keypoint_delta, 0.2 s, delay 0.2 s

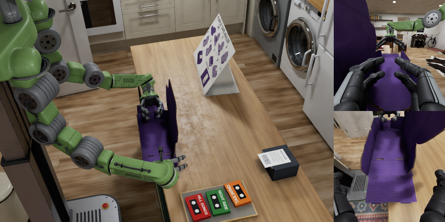R -91 1187 1019, -12 64 76, 99 0 15, 126, tips 18 -100 129, 18 99 131, -18 102 129, -18 -101 129. L -129 1153 1302, 16 7 -98, -99 2 -16, 22, tips 19 19 146, 18 -19 147, -18 -18 146, -18 20 147. Base. Camera 2112, -4 66 75, 100 5 0

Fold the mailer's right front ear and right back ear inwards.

R500503505500499500500500500t500500498i500500501m500499501r500501501 L497510498495493498504495499t500500500i500500500m500498500r500501500 B500500500
